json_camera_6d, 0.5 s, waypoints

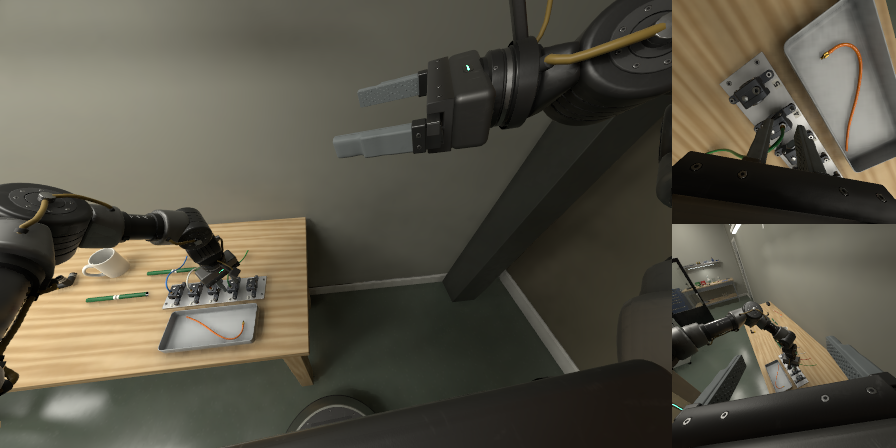R 27 -122 258, -92 0 40, 26 -75 61, 110. L -363 203 760, 0 69 72, -64 55 -53, 30. Base. Head -9 47. Camera 1630, 0 -69 -73
{"right": {"position": [0.027, -0.122, 0.258], "rotation": [-0.300, -0.663, -0.686, 0.260, -0.749, 0.610], "gripper": 0.110}, "left": {"position": [-0.363, 0.203, 0.760], "rotation": [0.765, 0.465, -0.445, -0.644, 0.553, -0.529], "gripper": 0.030}, "base": [0.000, 0.000, 0.000], "head": [-0.160, 0.814]}

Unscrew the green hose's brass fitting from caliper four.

{"right": {"position": [0.027, -0.122, 0.258], "rotation": [-0.299, -0.663, -0.686, 0.260, -0.749, 0.610], "gripper": 0.110}, "left": {"position": [-0.369, 0.212, 0.779], "rotation": [0.765, 0.469, -0.442, -0.644, 0.556, -0.525], "gripper": 0.030}, "base": [0.000, 0.000, 0.000], "head": [-0.160, 0.814]}
